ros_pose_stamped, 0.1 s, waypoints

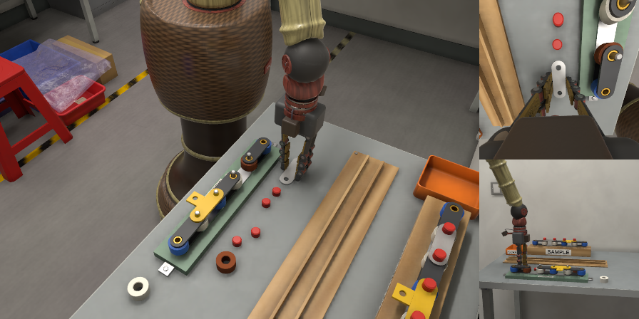R 397 -389 802, 0 0 -100, -98 19 0, 29. Base. Camera 531 -1027 1481, -27 64 -72, 93 37 -1
pose: {position: {x: 0.3967, y: -0.3894, z: 0.8016}, orientation: {x: 0.635, y: -0.772, z: -0.001, w: 0.000}}
gripper: {position: 0.0292}
base: {forward: 0.0000, left: 0.0000, turn_left: 0.000}

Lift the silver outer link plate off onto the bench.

pose: {position: {x: 0.3969, y: -0.3896, z: 0.8011}, orientation: {x: 0.637, y: -0.771, z: 0.001, w: 0.001}}
gripper: {position: 0.0444}
